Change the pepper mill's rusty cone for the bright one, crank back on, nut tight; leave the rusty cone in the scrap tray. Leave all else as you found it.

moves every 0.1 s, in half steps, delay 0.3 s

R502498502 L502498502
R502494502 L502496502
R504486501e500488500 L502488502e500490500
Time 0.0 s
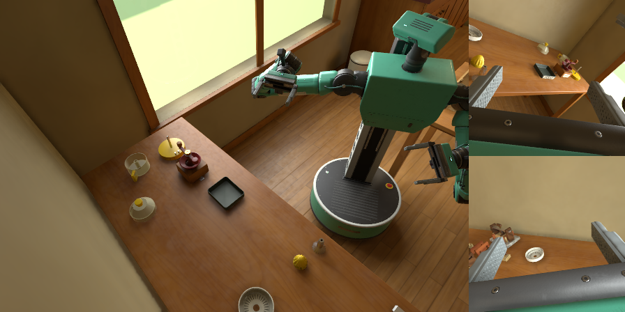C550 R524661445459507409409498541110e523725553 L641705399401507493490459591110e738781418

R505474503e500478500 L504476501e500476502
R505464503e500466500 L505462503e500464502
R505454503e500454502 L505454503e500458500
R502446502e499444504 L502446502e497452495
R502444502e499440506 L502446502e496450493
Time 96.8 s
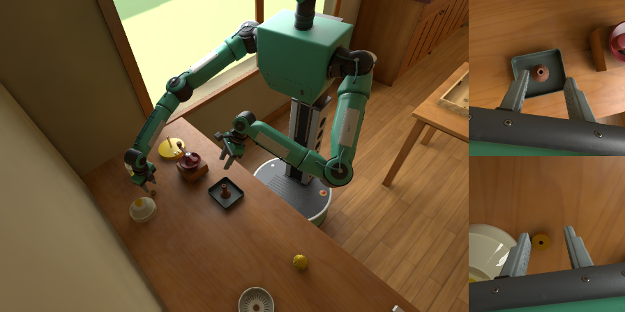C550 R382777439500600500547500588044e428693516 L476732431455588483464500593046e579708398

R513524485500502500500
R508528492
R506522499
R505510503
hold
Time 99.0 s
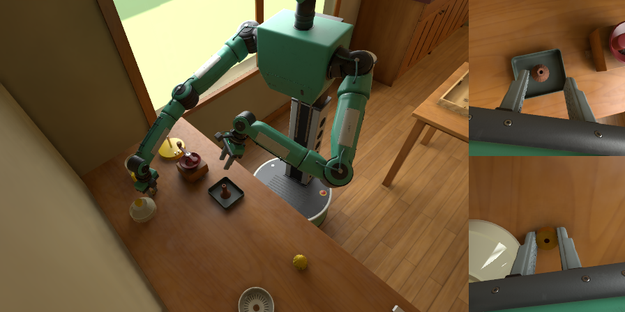C550 R384784435500600500548500588026e435697507 L476732431455588483464500593046e579708399

R503430503500462500500e476466520
R504428501500460500500e481468515
R504430501500460500500e484468512
R505434503500462500500e486470509
R509438504500462500500
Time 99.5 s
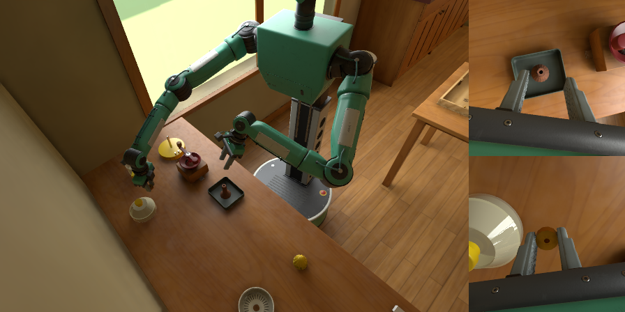C550 R384770435499600500522500597026e428689513 L476732431455588483464500593046e579708398

R512440508502460500500
R514444509502460498500
R517448511500462498500
R521452514500462500500
R524458517500462500500
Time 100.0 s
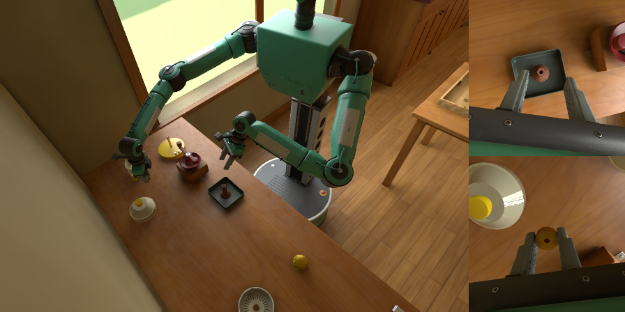C550 R386754436499600500485500599026e423681520 L476732431455588483464500593046e579708399

R529460518500460500500
R533464521502460498500e489478525
R538470524502460498500
R541474528500462500500
R546480531500462500500
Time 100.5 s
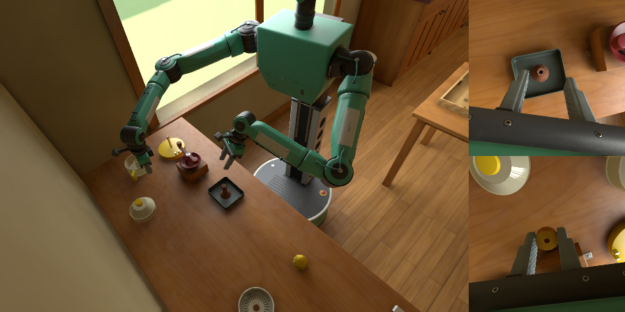C550 R392743440499600499451500587026e418675528 L476732431455588483464500593046e579708399

R551482534500462500500
R555488537502460498500
R558492538502460498500
R560496540500460500500
R560498540500462500500e495496532
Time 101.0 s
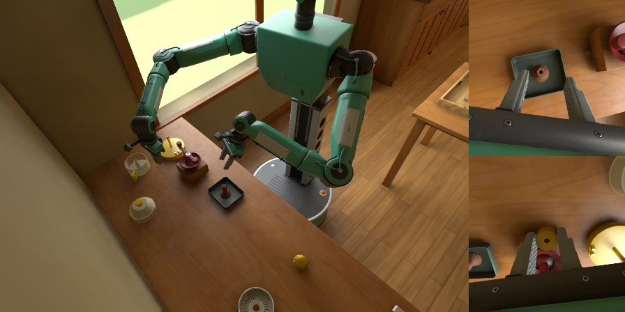C550 R403738448499600500423500564026e415672539 L476732431455588483464500593046e579708398

R561498542502462498500e496494528
R560496540502462498500e497498531
R560498540500460500500e498500527
R558502538500460500500e499502523
R551510534500466500500e500506518
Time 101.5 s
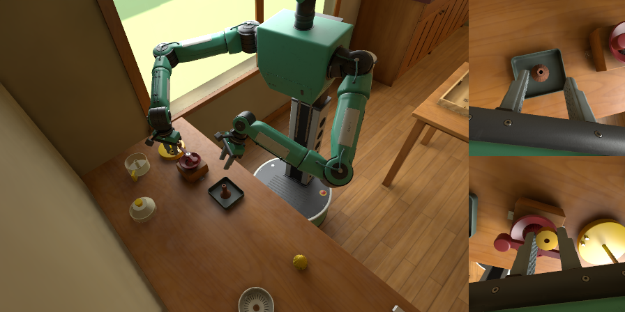C550 R418737458500600500405500532026e413670550 L476732431455588483464500593046e579708398

R538524524502478498500e500508510
R524532515502488500500
R512532506500496500500
R507522503
R502508502
